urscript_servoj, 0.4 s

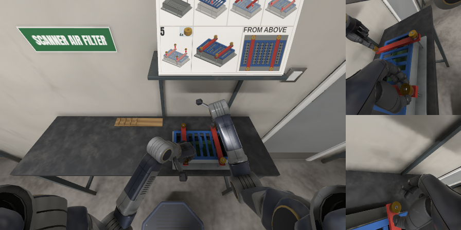R joints 20 30 -32 93 -12 -94 48, 547 -243 126, 0 0 -100, 78 -63 0, 44, tips 14 17 124, 24 75 125, 6 76 125, -10 41 65, -21 39 60. L joints -63 7 26 112 11 -84 -21, 337 -63 99, 0 0 -100, -51 86 0, 17, tips 13 -29 124, 23 -62 126, 5 -59 125, -10 -43 56, -22 -42 50. Torso joints 686. Base. Head 0 49. Camera 112 0 685, 66 0 -75, 0 -100 0
servoj([0.3448, 0.5248, -0.5650, 1.6174, -0.2165, -1.6461, 0.8315]) # right
rq_move(138) # right
set_thumb([0.014, 0.017, 0.124]) # right
set_index([0.024, 0.075, 0.125]) # right
set_middle([0.006, 0.076, 0.125]) # right
set_ring([-0.010, 0.041, 0.065]) # right
set_little([-0.021, 0.039, 0.060]) # right
servoj([-1.0973, 0.1225, 0.4533, 1.9547, 0.1847, -1.4601, -0.3671]) # left
rq_move(210) # left
set_thumb([0.013, -0.029, 0.124]) # left
set_index([0.023, -0.062, 0.126]) # left
set_middle([0.005, -0.059, 0.125]) # left
set_ring([-0.010, -0.043, 0.056]) # left
set_little([-0.022, -0.042, 0.050]) # left
set_torso([0.686])
set_base([0.000, 0.000, 0.0000])
set_head([0.0010, 0.8496])

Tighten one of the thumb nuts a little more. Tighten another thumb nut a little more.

servoj([0.3432, 0.5337, -0.5617, 1.6216, -0.2119, -1.6584, 0.8264]) # right
rq_move(142) # right
set_thumb([0.015, 0.018, 0.124]) # right
set_index([0.024, 0.076, 0.125]) # right
set_middle([0.006, 0.075, 0.125]) # right
set_ring([-0.010, 0.040, 0.066]) # right
set_little([-0.021, 0.039, 0.059]) # right
servoj([-1.0979, 0.1247, 0.4526, 1.9548, 0.1833, -1.4632, -0.3672]) # left
rq_move(250) # left
set_thumb([0.016, -0.061, 0.111]) # left
set_index([0.021, -0.043, 0.118]) # left
set_middle([0.005, -0.048, 0.119]) # left
set_little([-0.021, -0.041, 0.051]) # left
set_base([0.000, 0.000, -0.0002])
